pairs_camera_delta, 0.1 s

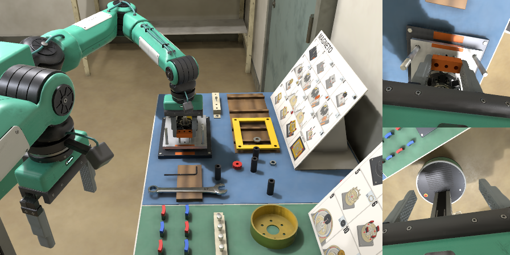R -192 130 607, 2 82 56, -31 54 -78, 110. L -21 15 1172, 2 83 56, -100 1 2, 47. Base. Camera 731, -2 -82 -57

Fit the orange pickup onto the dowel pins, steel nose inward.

R: rotation rx=+0.1 ry=+0.0 rz=+0.0 | L: position x=+0 y=+6 z=+4 rotation rx=+0.3 ry=+0.6 rz=+0.0 grip=-10 | base forward=+0 left=+0 turn_left=+0.0
